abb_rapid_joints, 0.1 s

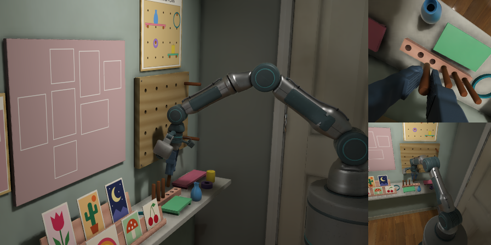R joints -27 48 73 0 51 -1, 658 317 127, 11 5 -99, -47 88 0, 14. Torso joints 131. Base. Camera -457 1544 665, 63 -75 -19, -76 -65 2
MoveAbsJ [-26.8,48.3,73.2,-0.1,51.3,-1.2], vmax, fine, tool0;
g_MoveTo 13.7;
Set_torso [131.1];
Set_base [0.0,0.0,0.0];

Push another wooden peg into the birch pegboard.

MoveAbsJ [-25.2,41.6,86.1,-0.2,35.0,-1.3], vmax, fine, tool0;
g_MoveTo 0.0;
Set_base [0.2,0.1,0.0];
